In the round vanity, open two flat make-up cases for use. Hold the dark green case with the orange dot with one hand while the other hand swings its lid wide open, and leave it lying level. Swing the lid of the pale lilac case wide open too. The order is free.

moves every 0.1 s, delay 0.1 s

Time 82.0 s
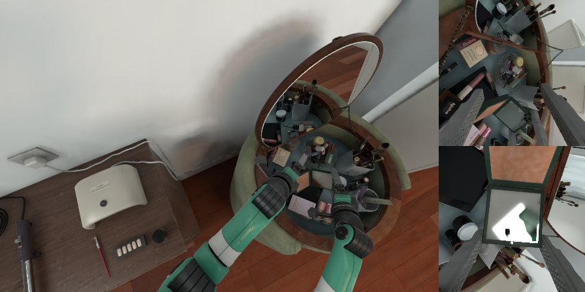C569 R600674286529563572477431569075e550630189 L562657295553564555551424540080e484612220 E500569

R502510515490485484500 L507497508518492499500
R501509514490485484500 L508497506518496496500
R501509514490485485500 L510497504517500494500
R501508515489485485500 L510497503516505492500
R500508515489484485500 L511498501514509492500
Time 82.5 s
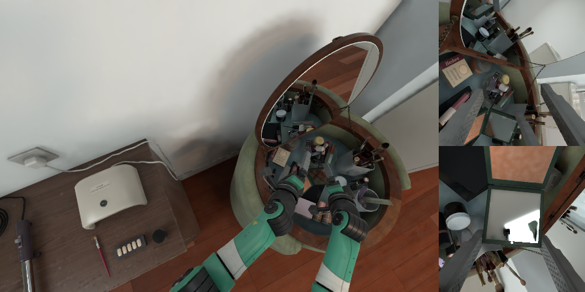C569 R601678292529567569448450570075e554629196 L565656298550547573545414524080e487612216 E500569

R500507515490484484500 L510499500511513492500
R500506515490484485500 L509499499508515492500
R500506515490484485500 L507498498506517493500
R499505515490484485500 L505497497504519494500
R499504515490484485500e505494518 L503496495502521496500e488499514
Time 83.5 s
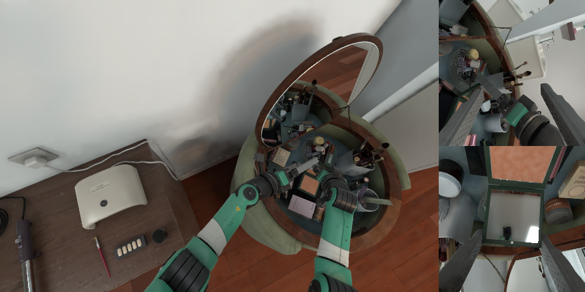C569 R601685303529573562411497545075e559625210 L569654295585530543536407494080e481611224 E500569

R500526501 L497499486496518510500
R499522500 L498497490496515509500
R500515500 L500494493498511506500
R500510500 L501493496499507504500
L502495497
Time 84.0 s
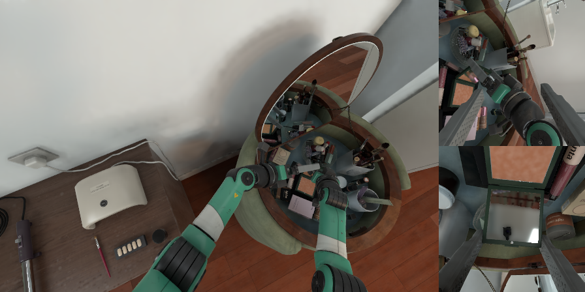C569 R601695304529573562410500543075e561623215 L569653290588542522545411489080e480608230 E500569

hold
L501498500
R500500500
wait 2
R500500500500500500510
hold
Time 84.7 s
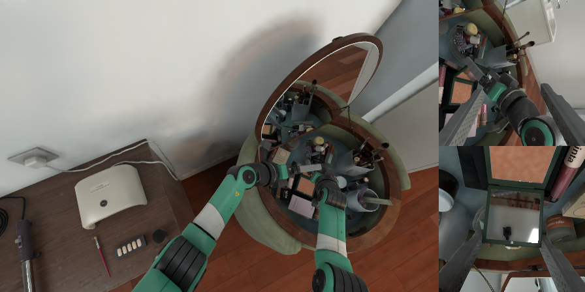C569 R601696304529573562410500543075e561623216 L569652290588543520546412488080e480607230 E500569

hold
hold
R499498499 L500499500500501500496
R498496497 L501498501501501500500
R496490493 L502495502502501500500
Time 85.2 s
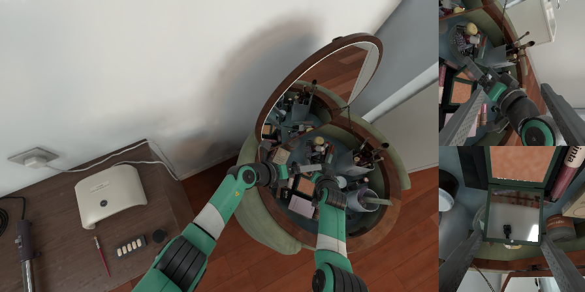C569 R601695304529573562410500543080e561623215 L569651290588543520545412488077e480607231 E500569

R494483489 L503493504504501500500
R491478487503500501500 L505490504505501501500
R490475489506500503500 L506488505506502501500
R490476494511500505496 L506486506507502502500
R493477498515501507500 L506485506508502502500
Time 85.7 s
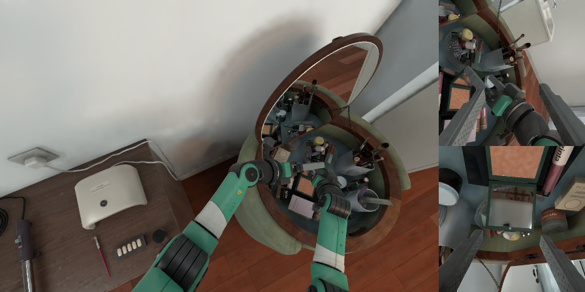C569 R598688300528571564410497543080e558626207 L571648291588542521546413482076e481606231 E500569

R495479499519502507500 L507484506509503502500
R497481496520504508500 L507484506508503502500
R497482493521505508500 L506484506508503502500
R497483491520506508500 L505485505508503503500
R498483491520507507500 L505485504508504503500
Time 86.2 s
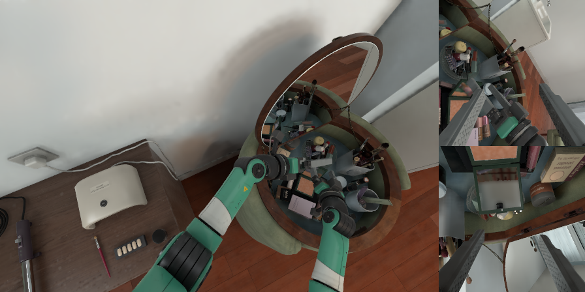C569 R597680298524555580413476543076e556629197 L575642293588542522548417470076e484604232 E500569

R498483491520508506500 L504486504508504503500
R498482492519510505500 L503487503507504503500
R498483493518511504500 L502489503506504503500
R500485493517512503500 L502490502505504503500
R501486494516513502500 L501492502505504504500
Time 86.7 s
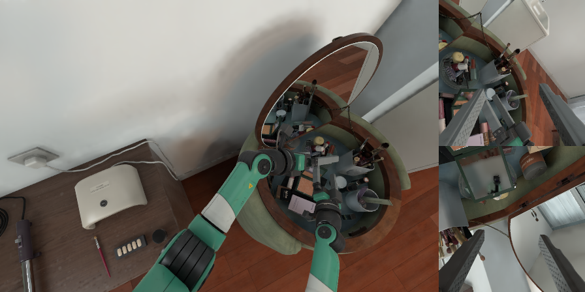C569 R595673295531535588421458545076e550630189 L575636295587544522549423459076e484602234 E500569

R502487494514514501500 L500494501505504504500
R503490493512516501500 L499495500504505504500
R504492492509517501500 L498496500504505504500
R505496490506519501500 L498496500503505504500
R505497488503520501500 L497498499503504504500
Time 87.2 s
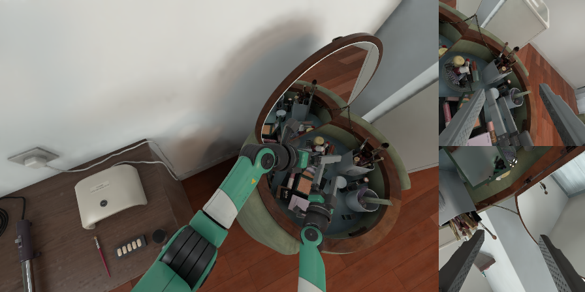C569 R596668292550519585432448552076e549630187 L575634295586548519550428451076e485599235 E500569

R504500487501520502500 L496499498502504504500
R503501486499520503500 L496499498502504504500
R500503485497520503500 L495500498501504504500
R497504484495520504500 L495500499501504504500
R494507483493520506500 L495501499501504504500
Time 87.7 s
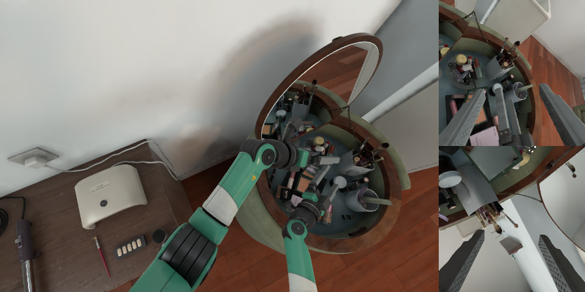C569 R597668286572522566453446570076e549630190 L573633295584552515551433446076e485598237 E500569

R492508482492519508500 L494501499501504504500
R490509482491518510500 L494501498501504503500
R488510481490517511500 L494500499501504503500
R486510483490515513500 L494499499501504503500
R485511484490514514500 L495499500501503503500
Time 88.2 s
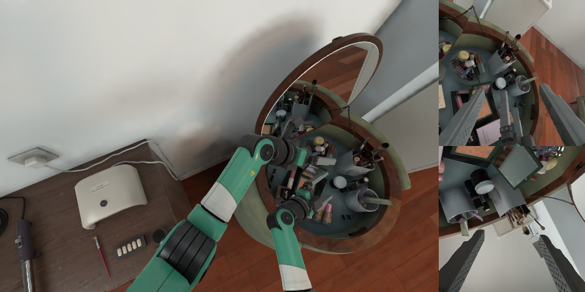C569 R593672279582539542479452585076e547629195 L570634294582556511551437442076e484596238 E500569

R485510487490513515500 L495499501501503503500
R486511488490512515500 L496498501501503503500
R488512489491511516500 L496497502502503502500
R490513490491510516500 L497496503502502502500
R493514491492510516500 L497495503503502502500
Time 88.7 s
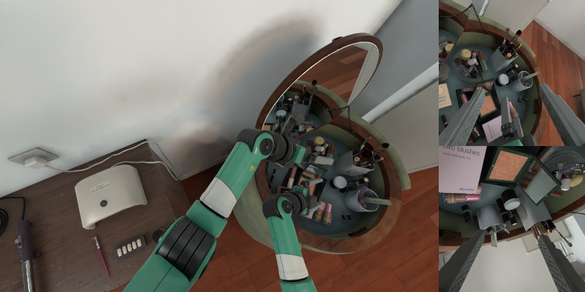C569 R588676274577559524502460592076e546629200 L569633295580559509551439439076e484595239 E500569

R496514493492511516500 L498494504
R499516494493511515500 L499493505503501501500
R502517494493511514500 L500492506504501500500
R504519493493510514500 L500491507504501500500
R505520491492511514500 L501490507505500500500
